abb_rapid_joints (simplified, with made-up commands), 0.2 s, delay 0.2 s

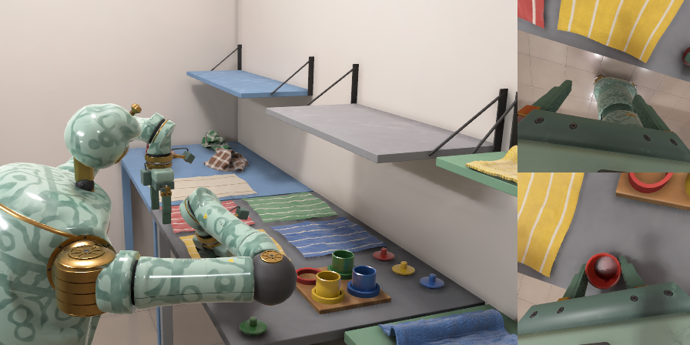R joints 112 24 -80 126 -148 111 40, 507 -15 815, 40 20 -90, 42 -91 -2, 53. L joints 147 57 -90 135 163 -119 120, 399 210 913, 0 0 -100, 0 -100 0, 110. Torso joints 91. Base. Camera 66 -1205 1408, 38 89 -26, 92 -39 1
T_ROB_R: MoveAbsJ [111.7,23.7,-80.5,126.4,-147.6,111.0,39.9], v10, fine, tool0;
T_ROB_R: g_MoveTo 53.0;
T_ROB_L: MoveAbsJ [147.4,56.6,-90.4,134.6,163.4,-118.9,120.2], v10, fine, tool0;
T_ROB_L: g_MoveTo 110.0;
Set_torso [90.6];
Set_base [0.0,0.0,0.0];

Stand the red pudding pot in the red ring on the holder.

T_ROB_R: MoveAbsJ [112.8,23.6,-79.9,126.3,-146.9,111.7,39.6], v30, fine, tool0;
T_ROB_R: g_MoveTo 49.5;
